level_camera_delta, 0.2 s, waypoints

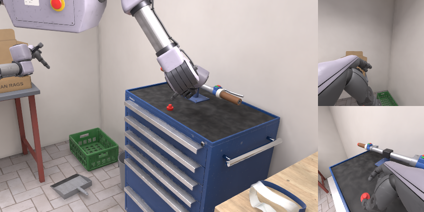R 106 561 1399, -58 79 20, 40 7 91, 31, tips 15 15 124, 23 78 126, 5 44 74, -11 40 66, -27 38 60. L -555 442 1511, 36 67 65, 61 36 -71, 96, tips 15 12 123, 26 -105 124, 5 -106 125, -16 -106 122, -40 -102 103. Base. Camera 638, 2 40 92, 100 -5 0

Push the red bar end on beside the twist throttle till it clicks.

R495519501500500500495t501505500i500496500m500500501r500500499l500500500 B500500500
